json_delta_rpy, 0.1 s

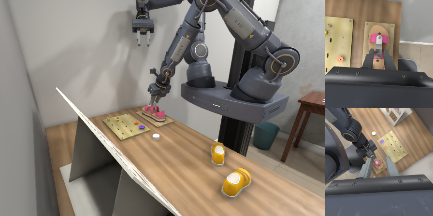R 333 -310 1184, 24 44 -87, 88 -48 0, 35. L 308 -249 885, 0 -50 -86, -100 -2 1, 24. Base. Camera 767 447 1173, -55 -75 -37, -81 59 2

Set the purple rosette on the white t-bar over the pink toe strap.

{"left": {"position": {"x": 8.8, "y": 5.6, "z": 3.2}}}
